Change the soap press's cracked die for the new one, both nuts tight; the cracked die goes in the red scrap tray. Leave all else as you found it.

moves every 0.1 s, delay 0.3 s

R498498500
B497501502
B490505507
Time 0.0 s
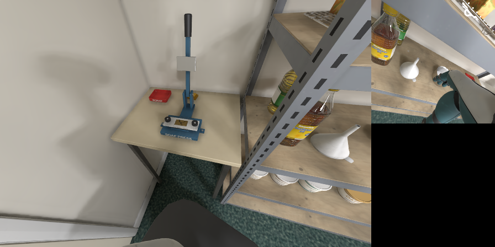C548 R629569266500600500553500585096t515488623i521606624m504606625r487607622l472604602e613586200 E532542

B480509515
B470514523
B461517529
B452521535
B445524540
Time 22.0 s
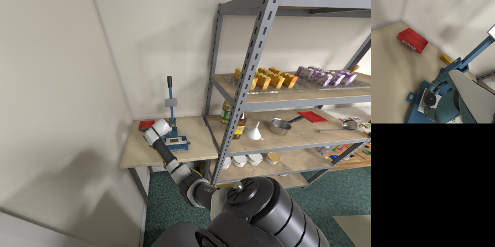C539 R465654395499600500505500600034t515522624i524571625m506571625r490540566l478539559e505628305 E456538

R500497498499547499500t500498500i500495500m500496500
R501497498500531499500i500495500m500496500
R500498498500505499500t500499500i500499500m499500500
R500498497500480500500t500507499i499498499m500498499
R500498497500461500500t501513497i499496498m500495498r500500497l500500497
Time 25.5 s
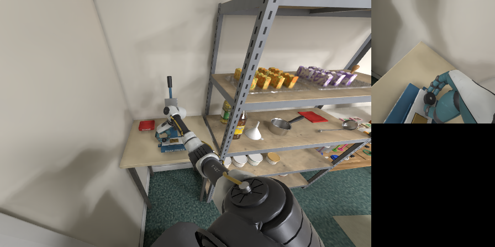C539 R465654395500600500400500497028t517525624i525568625m507569625r490543556l478541551e519613325 E456538

R499498499500556500500t499499500r500499506l501499503
R499498499500558500500
R499499499500558500500r500500504l500500502
R499499499500558499500t499499500r500500502
R499499499499558499500r500500502l500500502
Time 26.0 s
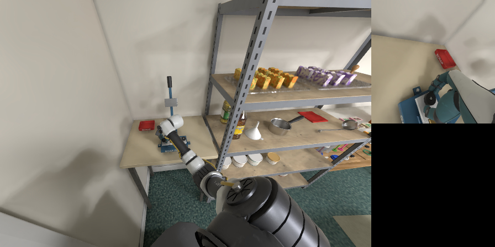C539 R465654395499600500435500576033t516523624i524571626m507571625r490540561l479539556e520627311 E456538

R499498499499559499500t499500500i500498500m500499500l501500502
R500498499499558499500t500504500i500495500m500495500
R500498498499557498500i500495500
R500498498499552498500i500494500m500495500l500500501
R499497498500545499500t500498500i500494500m500495500
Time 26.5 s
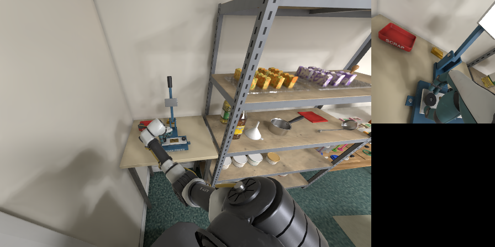C539 R465654395498600500529501596034t515522624i524571626m507571625r490541566l479539558e500626305 E456538

R500497498500526499500i500494500m499500500
R500497498500499500500t500502500i500498499m499498499
R500498497500475500500t501509499i499496498m500495498r500500498l500500498
R500498497500458500500t501515497i499494497m500493497r500500497
R500498498500450500500i499493498r500500497l501500497
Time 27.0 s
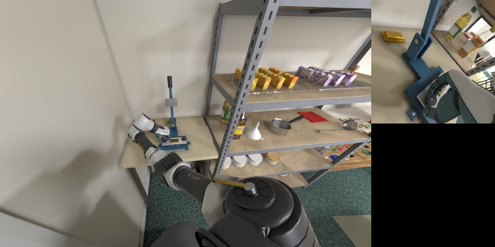C539 R466654395500600500588500547026t515524624i524563626m507566626r490541566l479539560e486609314 E456538

R500498499501445500500t499513496i499492497m500493497r500500497
R501498499501443501500t499512497i498492498r500500497l501501497
R501498499501441501500r500500497
R501498499501441500500r500500497l500500498
R501498499501441500500r500501497l500500498
